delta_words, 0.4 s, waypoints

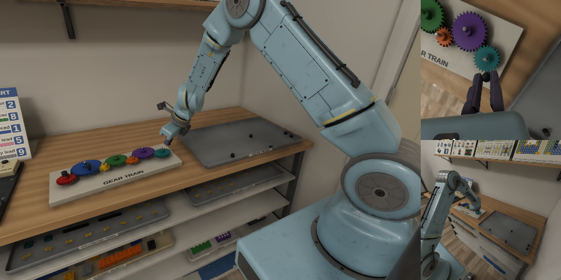R -143 361 709, -45 88 18, 37 0 93, 15. Camera 455, 1 45 89, 100 -1 0

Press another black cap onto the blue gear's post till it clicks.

R left 134 down 2 near 53 ccw 8 close 15
